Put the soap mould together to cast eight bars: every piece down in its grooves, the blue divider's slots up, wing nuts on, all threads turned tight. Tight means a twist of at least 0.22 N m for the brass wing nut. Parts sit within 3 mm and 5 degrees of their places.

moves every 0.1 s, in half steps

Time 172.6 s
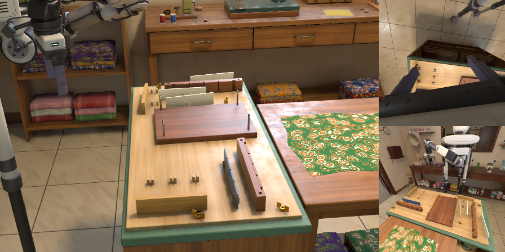C528 R419609518500600500456500590110e457575597

hold
B501498495
B503494483
B505488466
B508482450
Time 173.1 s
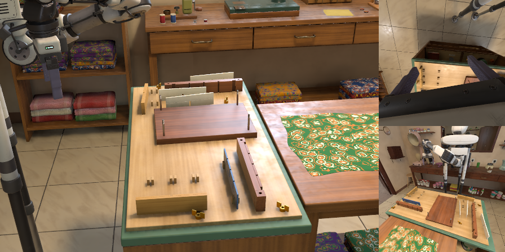C528 R418608512500600499460501591110e460575589

B510477439
B511474432
B511473429
B510475431
B509478439
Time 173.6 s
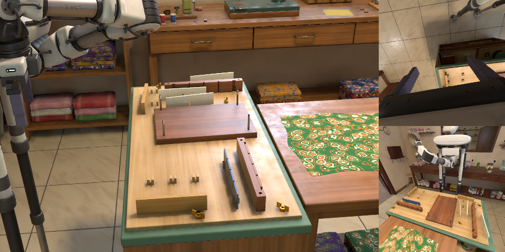C528 R410609478500600500484500599110e469575547

B507482452
B505488468
B502495485
hold
hold
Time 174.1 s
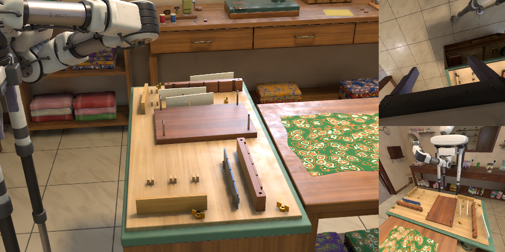C528 R405608469500600500492500600110e470575528

hold
hold
hold
hold
E507500
E529501
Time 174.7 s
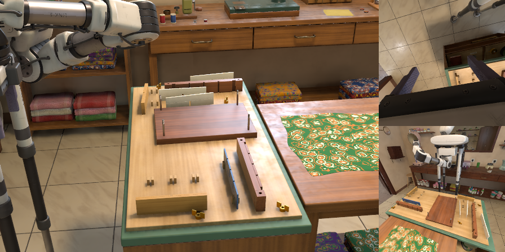C528 R405609469500600500492500600110e470575528

E562502
E595503
E615504
E616504
E597503
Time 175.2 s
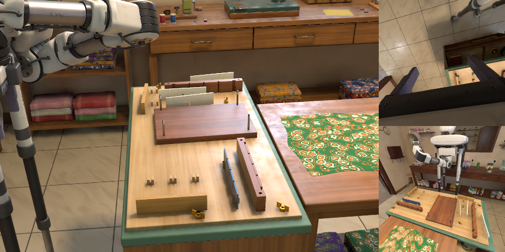C528 R405609469500600500492500600110e470575528

E563502
hold
hold
hold
hold
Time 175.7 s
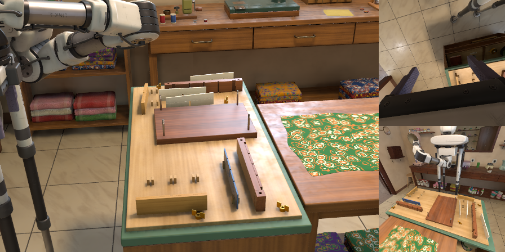C528 R405609469500600500492500600110e470575528

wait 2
R515506506500494500460
R534512513500488500460
R561522525500480500460
R584530533500472500500
R605538542500464500460
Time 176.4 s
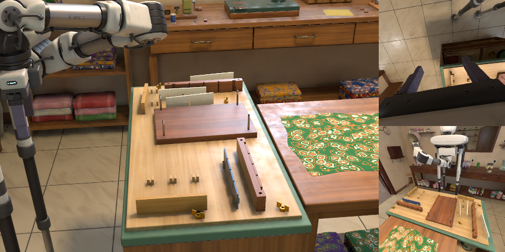C528 R416613473500600499479501598081e475578539

R618542548500460500460e528508625
R624544551502458500468e517502630
R626544551502456500500e511514619
R624544551500456500500
R626544551500456498500
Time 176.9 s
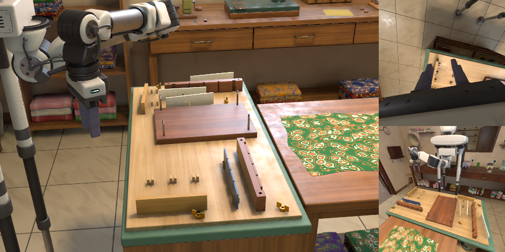C528 R447624486499600500445500583038e480583569

R624544551500458498500
R624544549500458498500
R626544549500458500500
R626544549500456500500
R624544549500456498500
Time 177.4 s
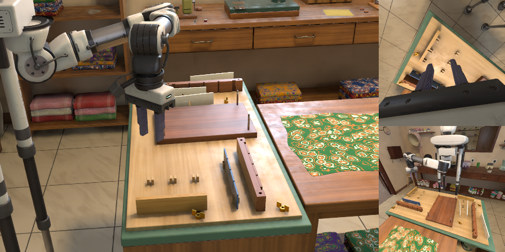C528 R479635498499600499418500557038e478591588

R624544549502456498500
R626544549502458498500
R626546549500458498500
R624544549500458498500
R624544549500458498500e504528501
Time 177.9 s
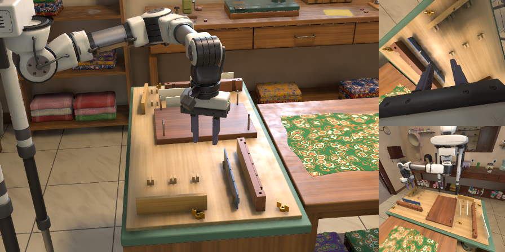C528 R511646511499600500403499523038e477596595

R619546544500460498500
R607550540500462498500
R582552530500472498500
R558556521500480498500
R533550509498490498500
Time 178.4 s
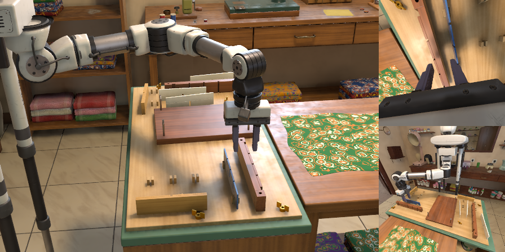C528 R534658521499600500400499496038e479603592

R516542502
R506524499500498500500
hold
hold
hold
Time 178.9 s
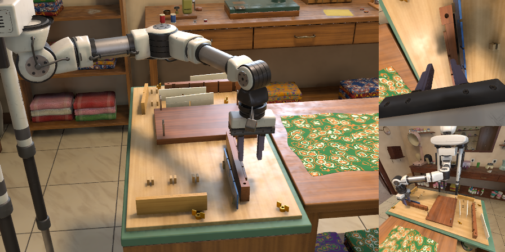C528 R537665521499600500400499491038e479606591

hold
hold
R494500515
R487500534
R477500563500502498500
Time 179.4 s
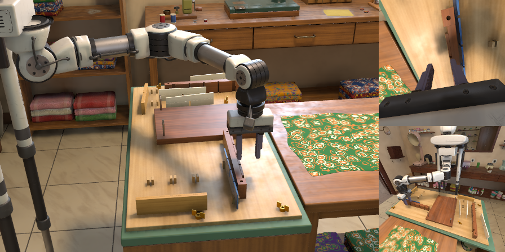C528 R536665523500600500400500492038e478606594

R470500580
R466500590500502500500
R467502586500502502500
R474504567
R483506546
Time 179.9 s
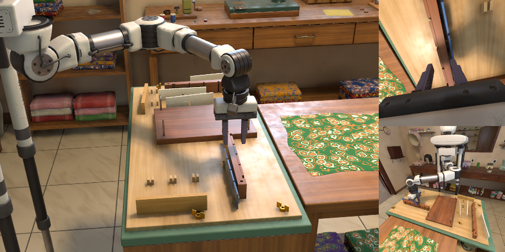C528 R528665544500600500400500493038e469606613

R493504521500502500500
R497502508
hold
hold
hold
R500518500500498500500
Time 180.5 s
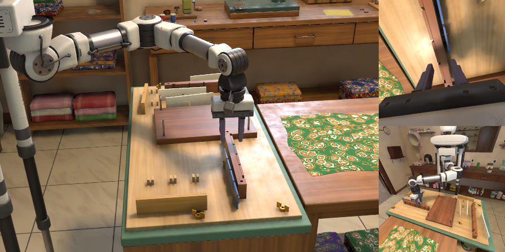C528 R527666547501600500400501494038e467606615

R498536502
R498546502
R500540502
R500524500e503520496
hold
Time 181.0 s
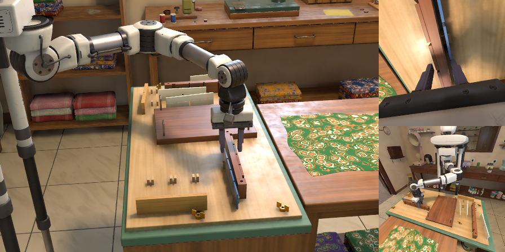C528 R527674548500600500400500493038e467610615

hold
R500500500500500500462
hold
hold
hold
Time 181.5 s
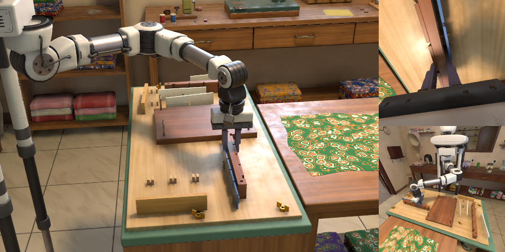C528 R527675548500600500400500493022e467611615

hold
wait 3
R510498501
R518498503
R524498502
R520498501
